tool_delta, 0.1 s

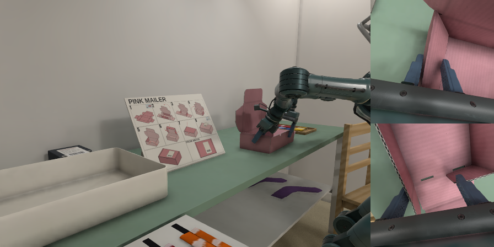R 499 269 1324, -21 97 8, -72 -21 66, 84. L 335 276 1186, -39 83 40, 65 -5 76, 33. Base. Camera 331, 0 17 99, 100 0 0

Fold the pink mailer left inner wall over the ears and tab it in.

R499498505502500500499 L497496506504500503496 B500500500
